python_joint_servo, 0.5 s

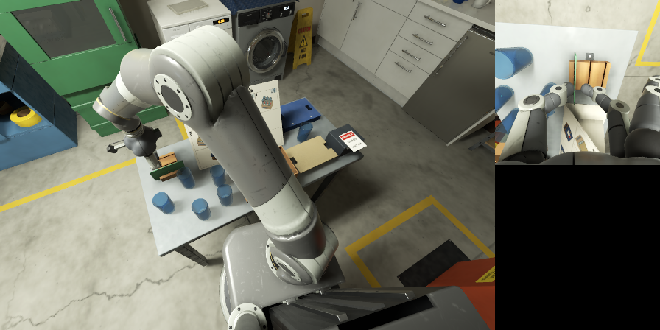R joints -36 32 7 95 -23 59 18, 510 381 133, 6 1 -100, 98 21 6, 12, tips 0 -18 175, 30 123 159, 0 17 178, -30 124 157. Torso joints 717. Base. Camera 8 141 772, 52 -13 -84, -24 -97 0
arm.servo_j([-0.624, 0.551, 0.123, 1.662, -0.399, 1.033, 0.314])
arm.gripper.move(0.012)
arm.move_thumb(0.000, -0.018, 0.175)
arm.move_index(0.030, 0.123, 0.159)
arm.move_middle(0.000, 0.017, 0.178)
arm.move_ring(-0.030, 0.124, 0.157)
torso.move(0.717)
base.move(0.000, 0.000, 0.000)

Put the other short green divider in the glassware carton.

arm.servo_j([-0.623, 0.568, 0.123, 1.679, -0.390, 0.984, 0.330])
arm.gripper.move(0.014)
arm.move_thumb(0.000, -0.020, 0.175)
arm.move_index(0.030, 0.125, 0.156)
arm.move_ring(-0.030, 0.124, 0.158)
